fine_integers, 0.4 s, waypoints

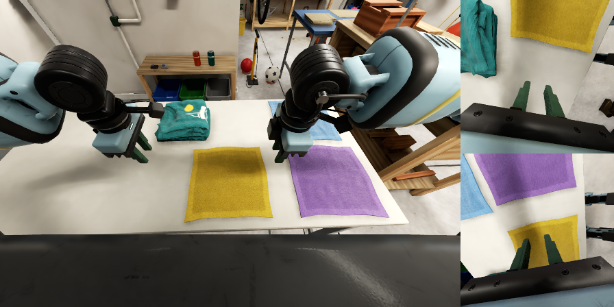R 419 -127 973, 7 0 -100, -100 -1 -7, 29. L 418 226 973, 8 0 -100, -100 -1 -8, 29. Base. Head 0 55. Camera 184 0 1304, 57 0 -82, 0 -100 0
41928,-12722,97339,-21916,21800,-748,2899,41811,22636,97350,-21876,21747,-831,2880,0,0,0,4,9585

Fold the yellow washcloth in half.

41937,-12679,97334,-21917,21801,-752,2899,41808,22669,97346,-21878,21747,-831,2880,-1855,-5170,234,5,9580
